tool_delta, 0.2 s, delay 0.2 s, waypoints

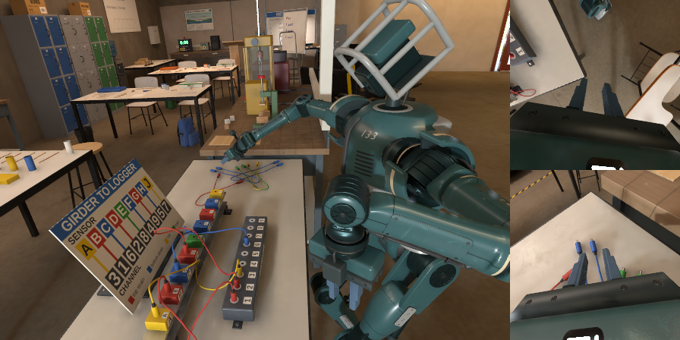R -185 610 1439, -61 64 47, 60 -2 80, 29. L 131 447 405, 6 100 7, 74 0 -67, 29. Base. Camera 672, -3 42 91, 100 6 0

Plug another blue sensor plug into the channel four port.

R502498518500500501500 L500500500500499501500 B500500500
